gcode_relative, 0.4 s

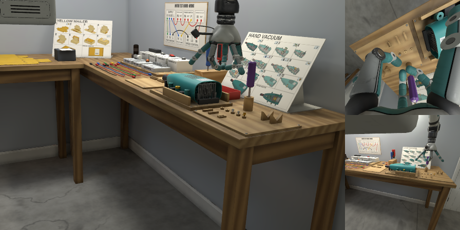R 681 -190 1006, 0 0 -100, 98 21 1, 16, tips 0 -17 133, 113 -36 129, 9 13 133, -9 13 132, -112 -36 130. Base. Camera -36 -1165 1179, 46 84 -27, 88 -47 4

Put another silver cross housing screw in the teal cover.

G91 G1 X0.6 Y0.9 Z-0.3 A0.0 B0.0 C0.0 S16.9
M100 (base) -11.5 -15.8 0.0
